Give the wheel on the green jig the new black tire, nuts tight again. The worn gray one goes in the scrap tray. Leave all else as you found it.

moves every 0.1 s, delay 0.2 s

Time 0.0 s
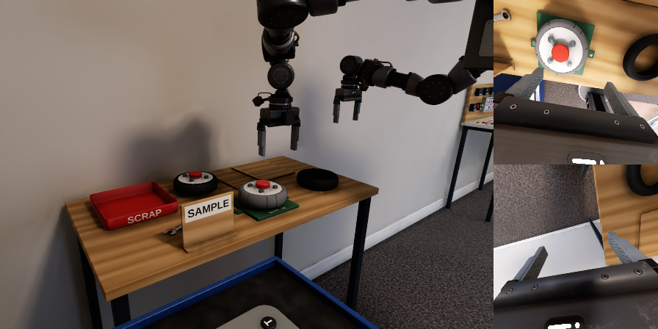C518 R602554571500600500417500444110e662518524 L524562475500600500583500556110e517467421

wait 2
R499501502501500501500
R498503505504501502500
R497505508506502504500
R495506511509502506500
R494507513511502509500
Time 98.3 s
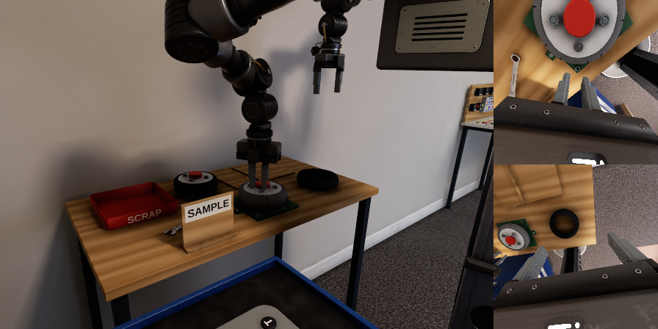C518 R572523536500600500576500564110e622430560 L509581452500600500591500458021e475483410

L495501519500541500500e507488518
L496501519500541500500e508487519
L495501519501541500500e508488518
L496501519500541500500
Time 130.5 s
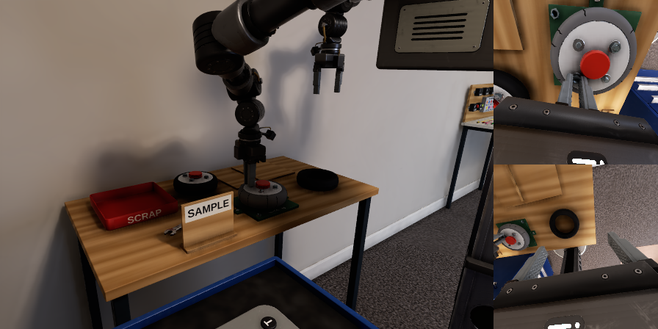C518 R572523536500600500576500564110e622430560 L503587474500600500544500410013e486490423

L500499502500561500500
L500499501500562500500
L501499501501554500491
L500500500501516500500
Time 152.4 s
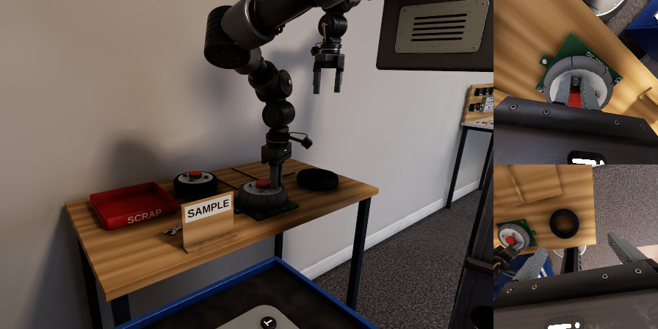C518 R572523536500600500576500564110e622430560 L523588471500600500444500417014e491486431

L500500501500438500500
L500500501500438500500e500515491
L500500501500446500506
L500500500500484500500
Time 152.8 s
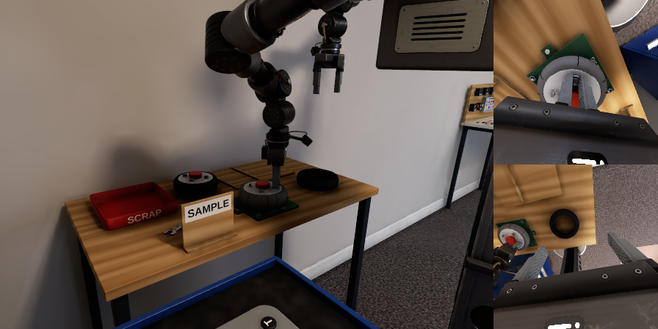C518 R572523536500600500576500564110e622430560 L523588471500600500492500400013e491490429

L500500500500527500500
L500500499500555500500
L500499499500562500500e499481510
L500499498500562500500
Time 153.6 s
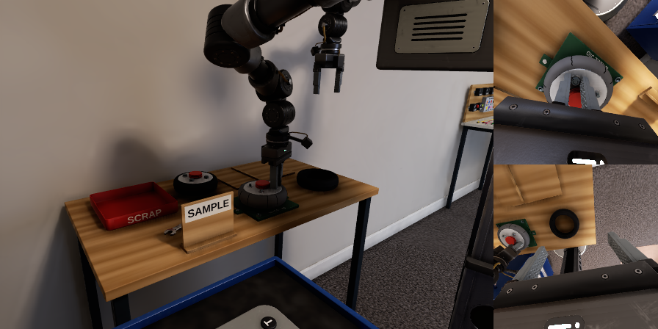C518 R572523536500600500576500564110e622430560 L523587471500600500450500413019e491486431

L500500501500438500500e501516492
L500500501500438500500
L500500501500442500500
L500500501500462500500
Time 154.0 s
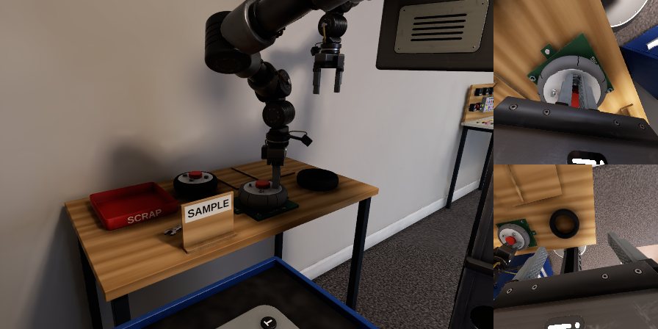C518 R572523536500600500576500564110e622430560 L523587471500600500492500400013e491490429

L500500501500483500500
hold
hold
L501500500500523500506
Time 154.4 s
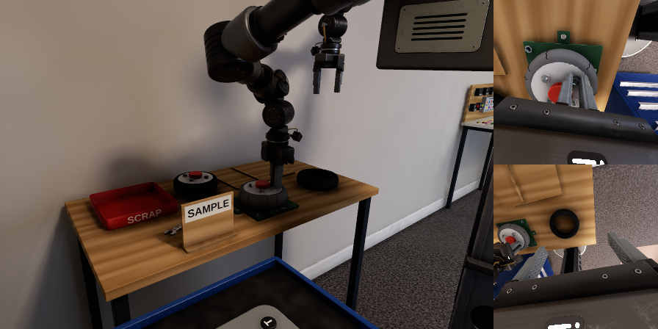C518 R572523536500600500576500564110e622430560 L523587471500600500545500411013e491494426

L501500499501546500500e498486507
L501500499501561500500
L499500498500561500500
L499500498500562500500
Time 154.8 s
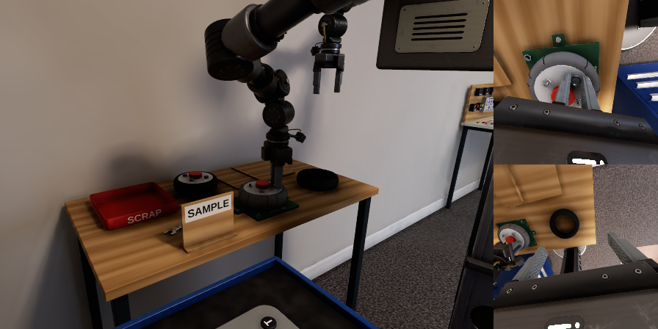C518 R572523536500600500576500564110e622430560 L523588471500600500530500404019e491492428

L499500498500554500491
L500499500500517500500
L501499500500473500500
L501499501500445500500e499513492
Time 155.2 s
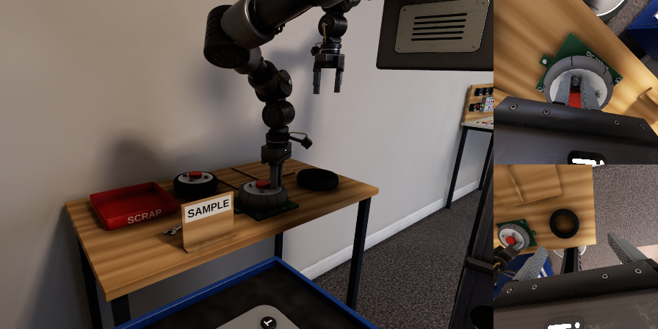C518 R572523536500600500576500564110e622430560 L523588471500600500444500417018e490486431

L500499501500438500500
L500499501500438500500
L500499501500446500506
L500499501500483500500
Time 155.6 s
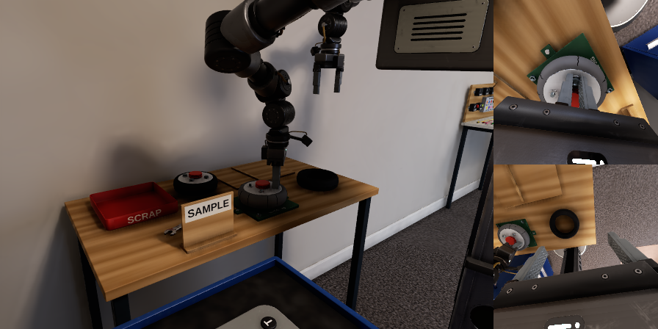C518 R572523536500600500576500564110e622430560 L523588471500600500492500400013e491490429

L501500500500526500500
L501500499500555500500e499483509
L500500498501562500500
L499499498500562500500
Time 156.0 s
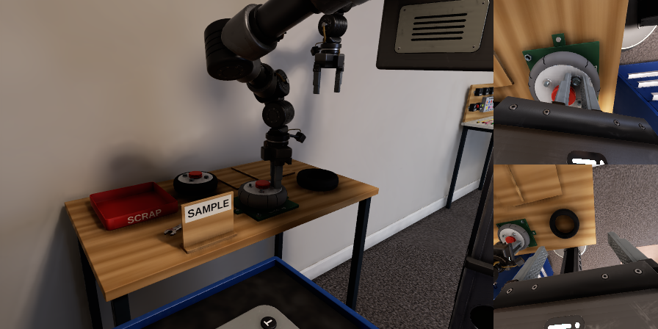C518 R572523536500600500576500564110e622430560 L523587471500600500528500404019e491492427

L500500498500554500491
L500500500500516500500
L501500500500473500500
L500500501500445500500e499513492
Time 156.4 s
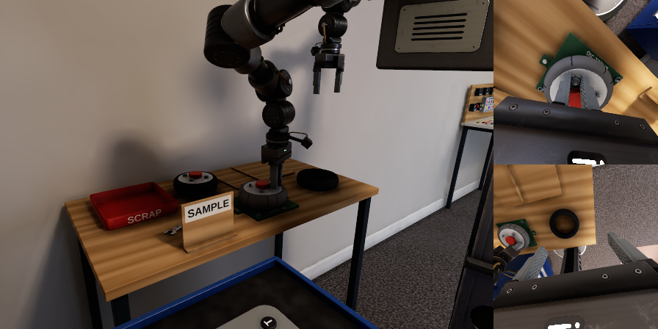C518 R572523536500600500576500564110e622430560 L523588471500600500444500417015e491486431

L500500501500438500500
L500500501500437500500
L500500501500445500510
L500500500500483500506
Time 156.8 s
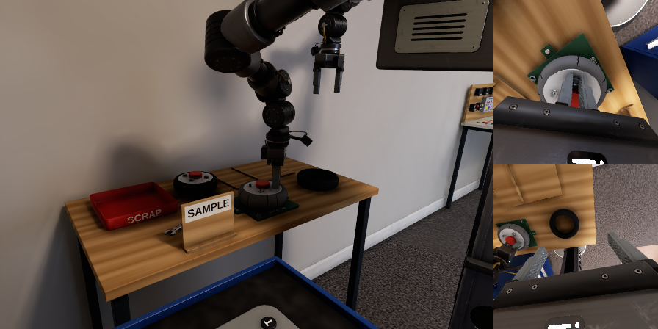C518 R572523536500600500576500564110e622430560 L523588471500600500491500400013e490490429

L500500500500527500500
L501500499500555500500e498483508
L501500499500562500500
L500500498500562500500
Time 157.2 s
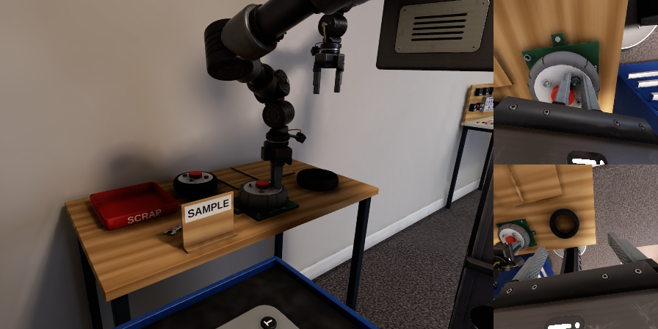C518 R572523536500600500576500564110e622430560 L523588471500600500520500402019e491492427

L499500499500554500491
L499499500500516499500
L501499500500474499500
L501499501500445500500e499513492
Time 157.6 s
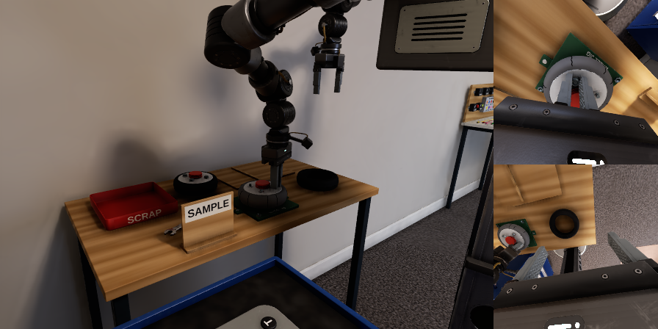C518 R572523536500600500576500564110e622430560 L523588471500600500444500417013e491486431

L501499501500439500500
L500499501500438500500
L500499501500446500510
L500499500500484500506
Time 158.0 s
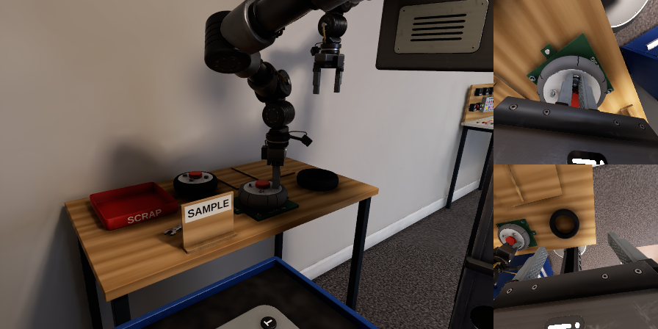C518 R572523536500600500576500564110e622430560 L523588471500600500482500402013e491490429

L500500500500527500500
L500500499500555500500e499483509
L500500499501561500500
L500500498501561500500
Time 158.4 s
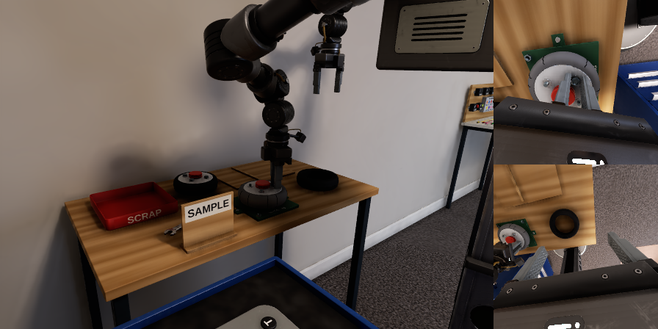C518 R572523536500600500576500564110e622430560 L523587471500600500528500404018e491493427

L500500498500554500491
L500499499500516500500
L501499501500473500500e500505497
L501499501500445500500
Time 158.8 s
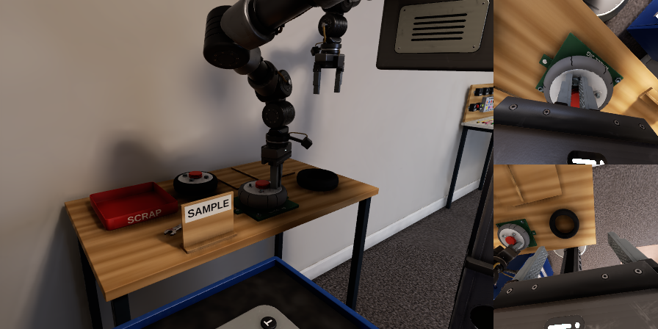C518 R572523536500600500576500564110e622430560 L523588471500600500444500417013e490486430

L501499501500439500500
L500499501500438500500
L500500501500442500500
L500500501500462500500
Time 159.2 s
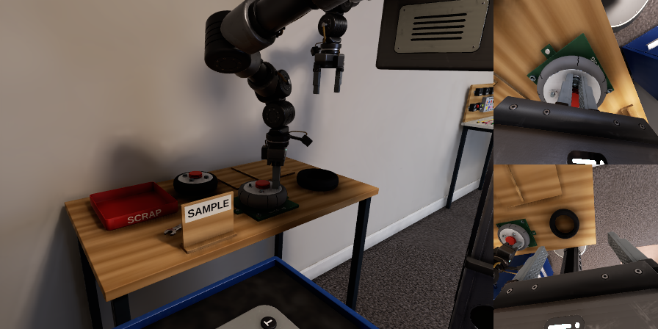C518 R572523536500600500576500564110e622430560 L523588471500600500492500400013e490490429

L500500500500483500500
hold
hold
L501500500500523500506e499491505
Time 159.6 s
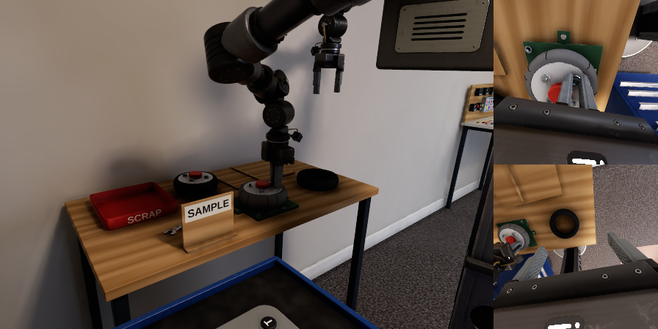C518 R572523536500600500576500564110e622430560 L523588471500600500545500411013e491495426

L501500499500546500500
L500500499500561500500
L500499499500561500500
L500499499500562500500
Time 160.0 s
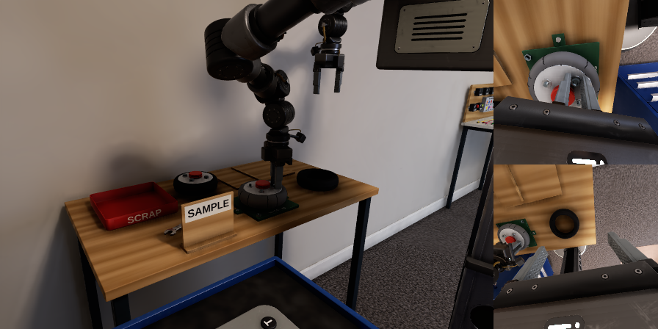C518 R572523536500600500576500564110e622430560 L523588471500600500530500404019e491492428

L500499498500555500491
L499500499500517500500e499493502
L500500500500473500500
L500500501500445500500
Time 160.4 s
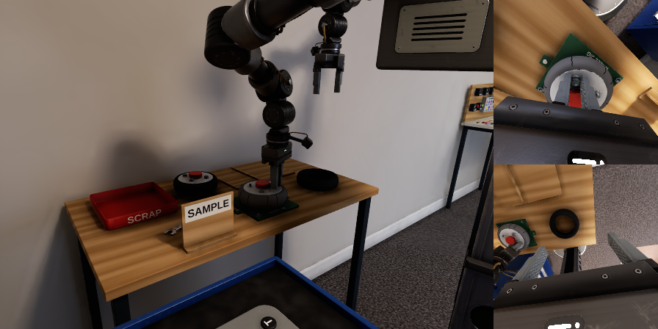C518 R572523536500600500576500564110e622430560 L523588471500600500451500413019e491486431

L500500501500439500500
L500500501500438500500
L500500501500445500506e501513493
L500500500500484500500
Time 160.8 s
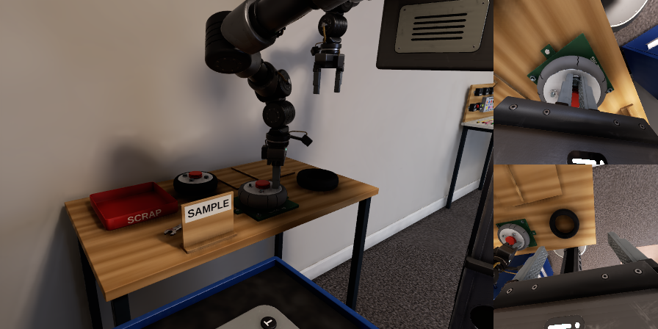C518 R572523536500600500576500564110e622430560 L523588471500600500481500402013e491490429

L500500500500527500500
L500500499500555500500
L500500499501561500500
L500500498500562500500e499481509
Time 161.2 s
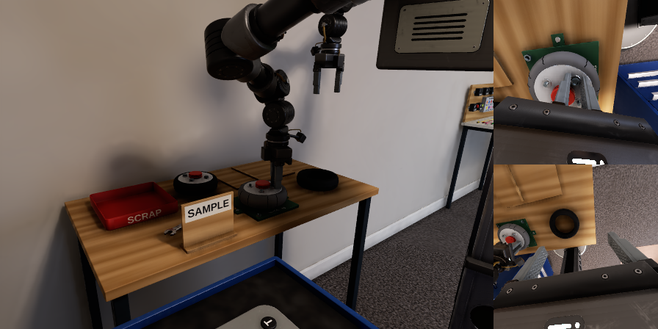C518 R572523536500600500576500564110e622430560 L523588471500600500519500402019e491492428

L500500499500554500491
L500499500500516500500
L501500500500473499500
L500500500500446500500
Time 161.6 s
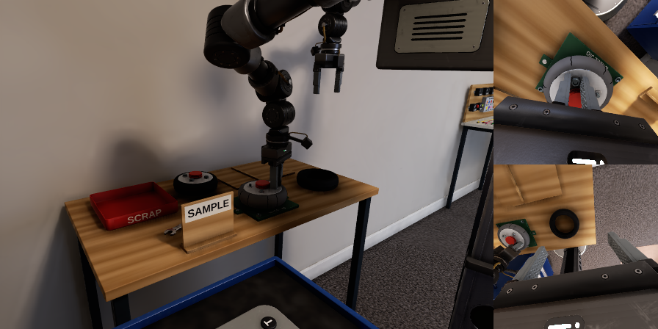C518 R572523536500600500576500564110e622430560 L523588471500600500450500413019e491486431

L500500501500438500500
L500500501500438500500e501515492
L500500501500445500510
L501500500500485500506
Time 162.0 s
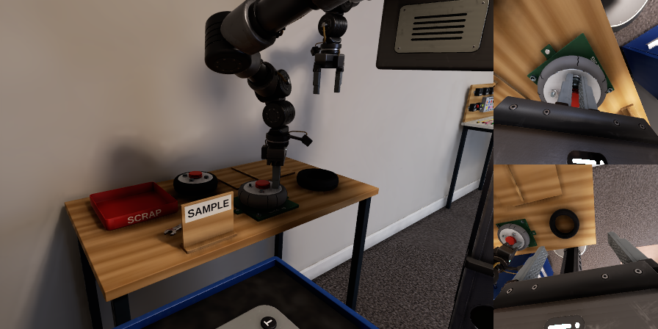C518 R572523536500600500576500564110e622430560 L523588471500600500491500400013e491490428

L501500500500527500500
L500500499500555500500
L500499499500562500500
L500500498500562500500e499480510
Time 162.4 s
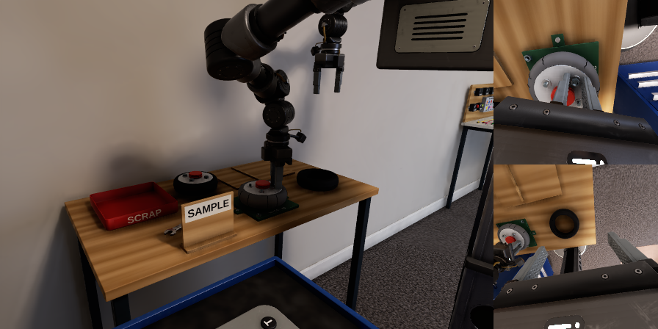C518 R572523536500600500576500564110e622430560 L523588471500600500520500402018e491492427

L499499499500555500491
L499500499500516500500
L501499501500473500500
L500499501500445500500
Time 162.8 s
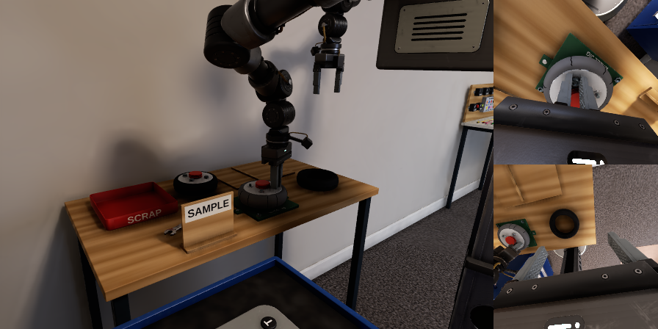C518 R572523536500600500576500564110e622430560 L523588471500600500443500418014e491486431

L500499501500439500500
L500499501500438500500
L500500501500445500506
L500500500500483500500e500502498
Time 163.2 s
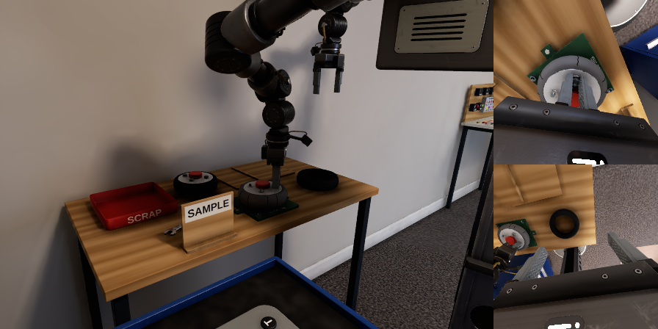C518 R572523536500600500576500564110e622430560 L523588471500600500491500400013e491490429

L501499499501526500500
L501499499501555500500
L500500499500562500500
L499500499500562500500
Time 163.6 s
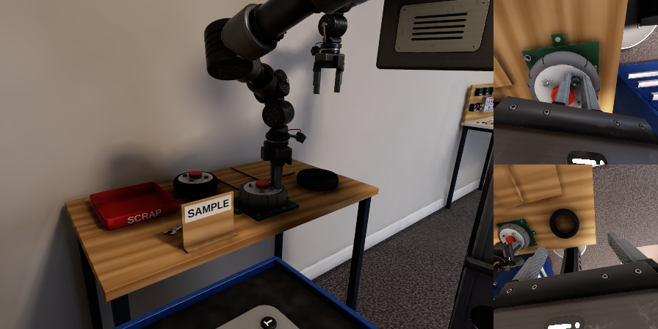C518 R572523536500600500576500564110e622429560 L523588471500600500528500404019e491492427

L499500499500554500491e500483509
L500500499500516500500
L501500500500474500500
L501500500500445500500
